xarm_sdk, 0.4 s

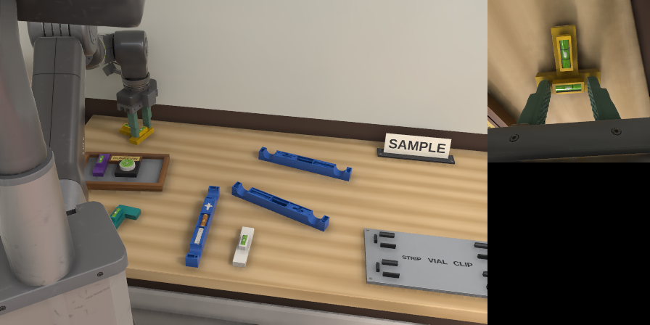R 639 -339 30, 0 0 -100, 57 -82 0, 43. Camera -533 10 760, 71 -40 -57, -48 -88 2
arm.set_servo_cartesian([639.5, -339.1, 29.8, -179.9, 0.2, 35.1])
arm.set_gripper_position(331)

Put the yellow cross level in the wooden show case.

arm.set_servo_cartesian([638.8, -338.3, 27.6, -179.9, 0.2, 35.0])
